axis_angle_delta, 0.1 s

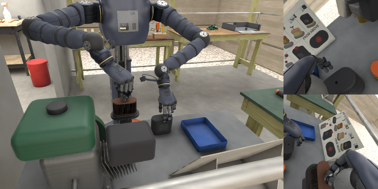R 596 -167 284, 0 0 -100, 66 75 0, 0, tips 19 41 122, 16 55 124, 6 44 68, -10 40 60, -21 39 54. L 535 49 101, 0 1 -100, -99 12 0, 72, tips 15 -3 124, 24 -90 125, 7 -90 125, -10 -40 66, -21 -39 60. Base. Camera 1202 -332 633, -82 32 -48, 36 93 2

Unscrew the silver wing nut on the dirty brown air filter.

right position: -0.3 0.1 -0.1; rotation: 0.01 0.02 1.00 19.5; thumb: -0.2 1.5 -0.7; index: 0.4 -2.0 -0.9; middle: 0.0 0.0 -0.3; ring: 0.0 0.1 -0.3; little: 0.0 0.1 -0.2
left position: 0.0 0.0 2.4; rotation: 0.88 0.32 -0.36 0.1; gripper: 7.2; thumb: 0.0 0.0 0.0; index: 0.0 0.0 0.0; middle: 0.0 0.0 0.0; ring: 0.0 0.0 0.0; little: 0.0 0.0 0.0
base: 0.0 0.0 0.0
